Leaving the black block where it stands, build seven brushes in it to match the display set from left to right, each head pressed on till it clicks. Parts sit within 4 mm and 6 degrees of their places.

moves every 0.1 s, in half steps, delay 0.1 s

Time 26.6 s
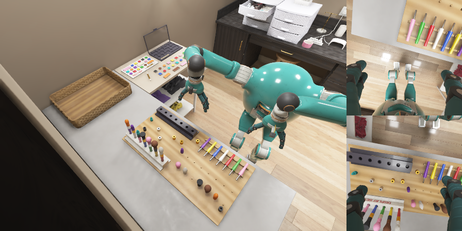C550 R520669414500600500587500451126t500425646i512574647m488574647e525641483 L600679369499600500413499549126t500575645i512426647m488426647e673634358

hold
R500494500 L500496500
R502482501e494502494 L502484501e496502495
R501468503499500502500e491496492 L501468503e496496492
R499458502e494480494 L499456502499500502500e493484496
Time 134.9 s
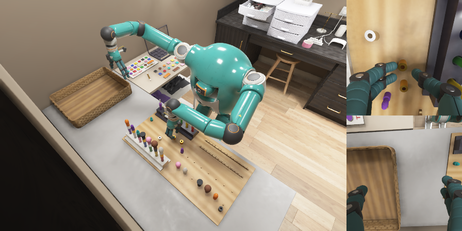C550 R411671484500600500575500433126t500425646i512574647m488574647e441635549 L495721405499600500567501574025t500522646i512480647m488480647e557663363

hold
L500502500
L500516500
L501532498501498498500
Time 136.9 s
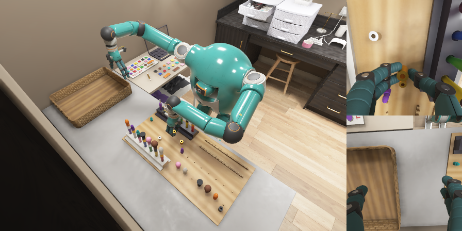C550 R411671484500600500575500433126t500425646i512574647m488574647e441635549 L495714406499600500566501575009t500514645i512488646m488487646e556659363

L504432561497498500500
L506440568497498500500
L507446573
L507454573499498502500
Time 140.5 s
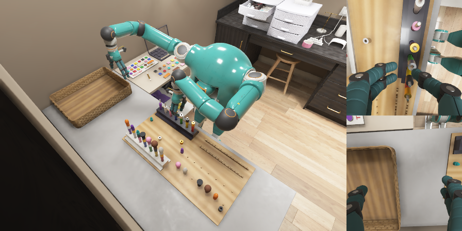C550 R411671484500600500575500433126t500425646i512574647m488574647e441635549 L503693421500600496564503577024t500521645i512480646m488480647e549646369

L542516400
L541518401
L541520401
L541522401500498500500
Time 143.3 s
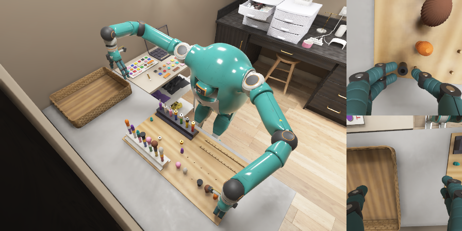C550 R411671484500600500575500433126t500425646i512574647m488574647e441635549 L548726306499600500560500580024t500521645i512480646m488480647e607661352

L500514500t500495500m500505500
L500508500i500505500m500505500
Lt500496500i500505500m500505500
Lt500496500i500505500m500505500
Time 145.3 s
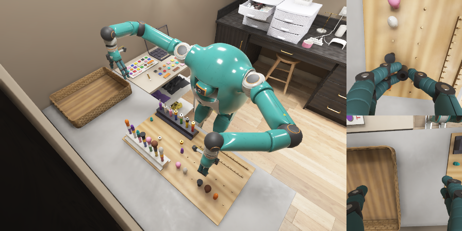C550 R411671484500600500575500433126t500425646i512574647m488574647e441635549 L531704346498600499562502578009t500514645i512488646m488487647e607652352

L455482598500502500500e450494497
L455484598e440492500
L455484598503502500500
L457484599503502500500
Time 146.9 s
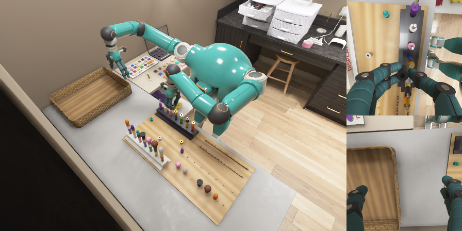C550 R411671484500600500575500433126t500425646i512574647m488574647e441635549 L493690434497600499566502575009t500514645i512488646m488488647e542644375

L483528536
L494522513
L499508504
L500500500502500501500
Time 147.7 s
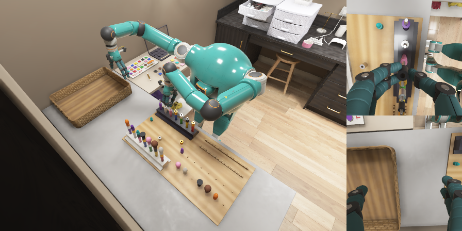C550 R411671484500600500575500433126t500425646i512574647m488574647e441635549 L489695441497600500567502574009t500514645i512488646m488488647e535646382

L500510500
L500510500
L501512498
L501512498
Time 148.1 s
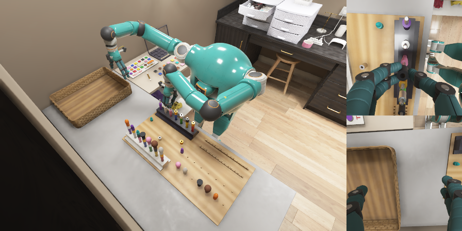C550 R411671484500600500575500433126t500425646i512574647m488574647e441635549 L489697441496600498567504574009t500514645i512488646m488488647e535647382

L500508500
hold
hold
hold
L500512500
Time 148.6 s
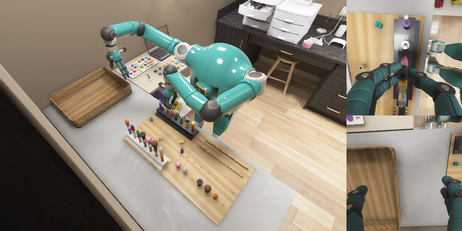C550 R411671484500600500575500433126t500425646i512574647m488574647e441635549 L489699441496600498567504574009t500514645i512488646m488488647e535648382

L502524501498500499500
L502528501
L500524500
L500516500
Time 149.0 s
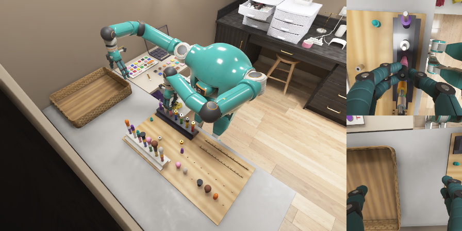C550 R411671484500600500575500433126t500425646i512574647m488574647e441635549 L490703441497600497567504574009t500514645i512488646m488488647e535650382

L500510500t500495498i500504499m500504499
Lt500498499i500501499m500501499
L500502500t500501500i500499500m500499500
Lt500502500i500498500m500498500
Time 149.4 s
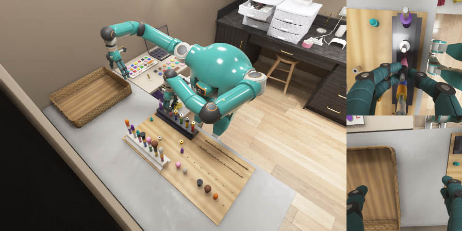C550 R411671484500600500575500433126t500425646i512574647m488574647e441635549 L489705441497600497567504574009t500514645i512488646m488487647e535651382

Lt500503500i500497500m500497500
Lt500504500i500496500m500496500
Lt500505500i500494500m500494500
hold
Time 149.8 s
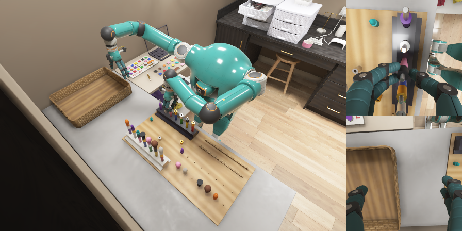C550 R411671484500600500575500433126t500425646i512574647m488574647e441635549 L489705441497600497567504574016t500517645i512484646m488484647e535651382

L501494498
L503466497t500501500
L504442485m500500499
L514446455500502500500m500501500
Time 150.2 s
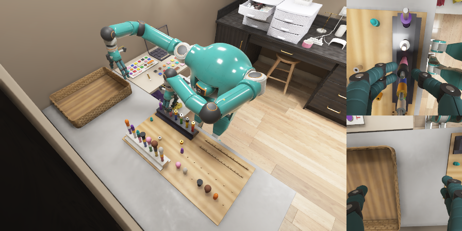C550 R411671484500600500575500433126t500425646i512574647m488574647e441635549 L490702441497600497567504574024t500521645i512480646m488480647e535650382

L526464425501504498500
L531488409501504498500
L535508404501504498500
L534520406501504498500
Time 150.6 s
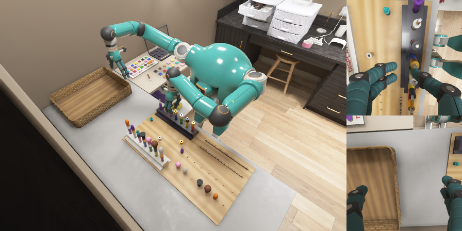C550 R411671484500600500575500433126t500425646i512574647m488574647e441635549 L495694426497600498568504573024t500521645i512480647m488480647e545646372

L533528408501504498500
L532540412500504497500
L527554421500504497500
L521570440501504498500
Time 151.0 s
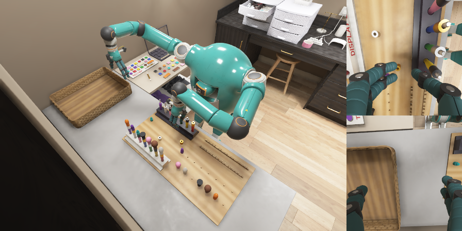C550 R411671484500600500575500433126t500425646i512574647m488574647e441635549 L502700406498600499571502571024t500521645i512480647m488480647e561652361

L515580457500504500500e536536485
L507578480
L502564494500502500500
L500534500
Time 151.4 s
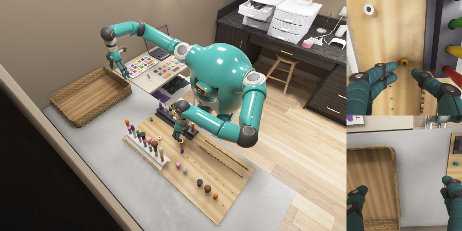C550 R411671484500600500575500433126t500425646i512574647m488574647e441635549 L505717396499600499572501569024t500521645i512480647m488480647e569660357

L500510500
hold
hold
L502518504
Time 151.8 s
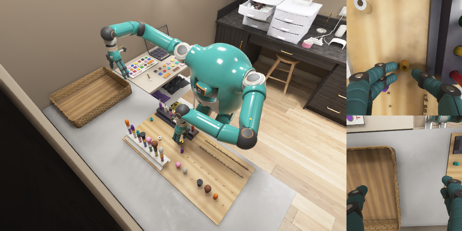C550 R411670484500600500575500433126t500425646i512574647m488574647e441635549 L505721396499600500573501568024t500521645i512480647m488480647e570662357

L503534505
L503534503
L502526501t500496500i500504500m500505500
L502516501t500495500i500505500
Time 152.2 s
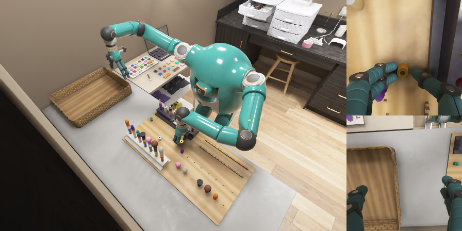C550 R411671484500600500575500433126t500425646i512574647m488574647e441635549 L505727396499600500573501568024t500521645i512480647m488480647e570665357

L500506500i500505500m500506500
Lt500495500i500505500m500506500
Lt500495500i500505500m500506500
Lt500501500i500505500m500501500
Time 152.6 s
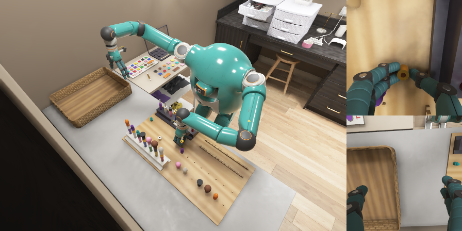C550 R411671484500600500575500433126t500425646i512574647m488574647e441635549 L506729396499600500573501568013t500516646i512485647m488487647e570667357

Lt500498499i500502499m500502499
L500498500t500494497i500503498m500505498
L500488500t500491497i500504498m500505498
L500472500t500494497i500503498m500504498
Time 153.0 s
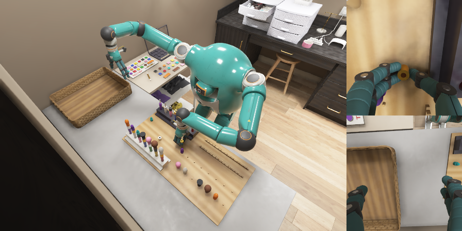C550 R411671484500600500575500433126t500425646i512574647m488574647e441635549 L506728396499600500573501568010t500515645i512487646m488488647e570667357

L496446505t500495498i500504498m500504498
L494424513500498497500m500505498
L482420537498496499500i500504499
L470426561
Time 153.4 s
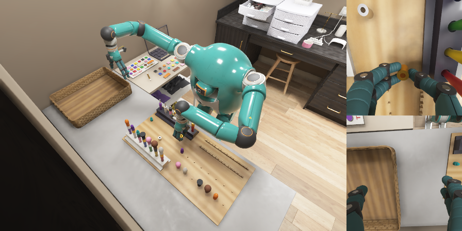C550 R411670484500600500575500433126t500425646i512574647m488574647e441635549 L505715399499600499572501569009t500514645i512487646m488488646e568661357

L462436577500496500500
L458448585500496500500
L457456589497496500500
L456460591497496500500
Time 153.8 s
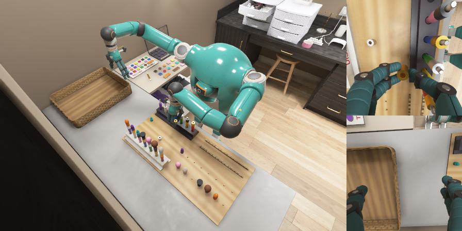C550 R411671484500600500575500433126t500425646i512574647m488574647e441635549 L496702416499600499570502571009t500514645i512487646m488488646e553653365

L456462591500496500500
L457464592500496500500
L456470591499496502500
L460480586
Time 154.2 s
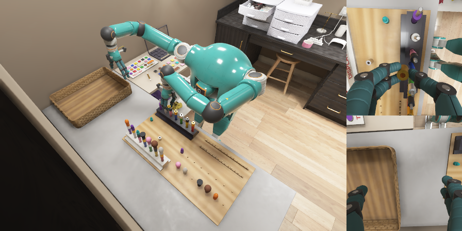C550 R411671484500600500575500433126t500425646i512574647m488574647e441635549 L487694437500600497568502573009t500514645i512487646m488488646e537647380

L472502562
L485520534502498501500
L493518512
hold
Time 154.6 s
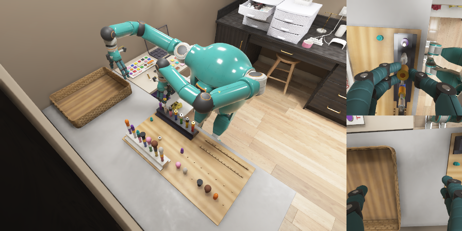C550 R411671484500600500575500433126t500425646i512574647m488574647e441635549 L481695449499600498567502574009t500514645i512487646m488489646e528646392

hold
L500500500
L500500500499500502500
L500500500498500506500
L501502498495500509500
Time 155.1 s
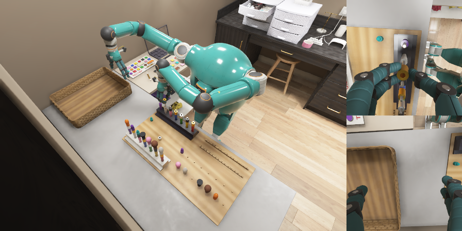C550 R411671484500600500575500433126t500425646i512574647m488574647e441635549 L481695449499600497567503574009t500514645i512487646m488489646e528646392

L501504498496500507500
L500506500
L500508500
L500510500
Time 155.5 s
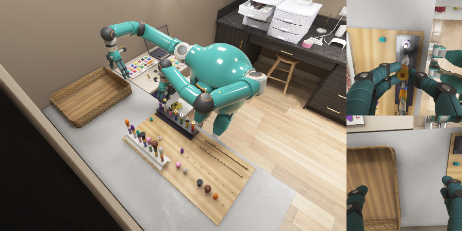C550 R411671484500600500575500433126t500425646i512574647m488574647e441635549 L481696449494600495567508574009t500514645i512487646m488489646e529646391

L500512500
L502516501
L502520501
L500522500
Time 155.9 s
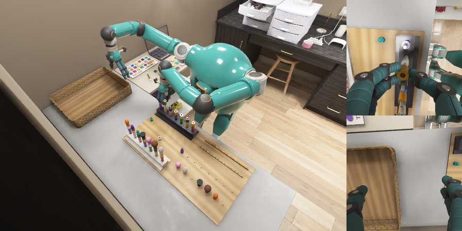C550 R411671484500600500575500433126t500425646i512574647m488574647e441635549 L481699449494600495567508574009t500514645i512487646m488489646e529647391

L500524500
L501524498
L501518498
L500508500t500496499i500503499m500503499
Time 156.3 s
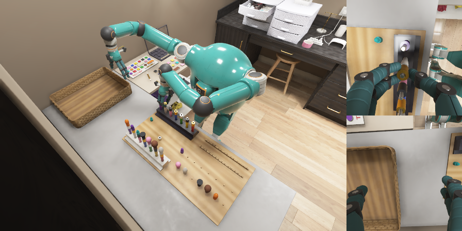C550 R411671484500600500575500433126t500425646i512574647m488574647e441635549 L481704449494600495567508574009t500514645i512487646m488489646e529650391

L500504500t500499500i500501500m500501500
Lt500501500i500499500m500499500
Lt500502500i500498500m500498500
Lt500503500i500496500m500497500
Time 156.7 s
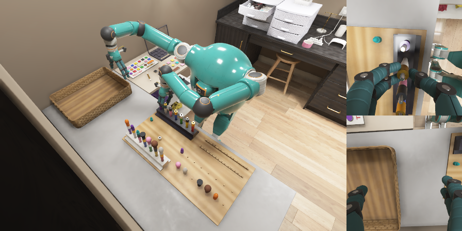C550 R411671484500600500575500433126t500425646i512574647m488574647e441635549 L481705448494600495567508574011t500515645i512486646m488488647e529651390

Lt500504500i500495500m500496500
Lt500504500m500493500
Lt500503500i500497500
L500494500t500502500
